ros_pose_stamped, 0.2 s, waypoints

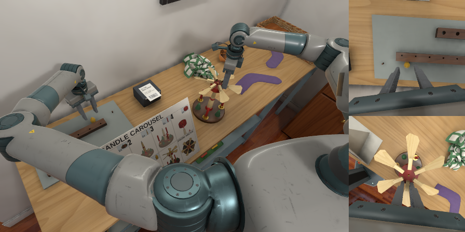R 628 -125 226, -4 -7 -100, 85 -53 0, 19. L 628 536 88, 0 0 -100, -64 77 0, 50. Base. Camera -1 299 885, 57 -17 -80, -18 -98 9
right_pose: {position: {x: 0.6282, y: -0.1249, z: 0.2261}, orientation: {x: 0.874, y: 0.485, z: -0.034, w: 0.022}}
right_gripper: {position: 0.0187}
left_pose: {position: {x: 0.6279, y: 0.5358, z: 0.0876}, orientation: {x: -0.340, y: 0.940, z: 0.000, w: 0.000}}
left_gripper: {position: 0.0499}
base: {forward: 0.0000, left: 0.0000, turn_left: 0.000}

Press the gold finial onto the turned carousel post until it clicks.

right_pose: {position: {x: 0.6274, y: -0.1269, z: 0.2471}, orientation: {x: 0.874, y: 0.485, z: -0.034, w: 0.021}}
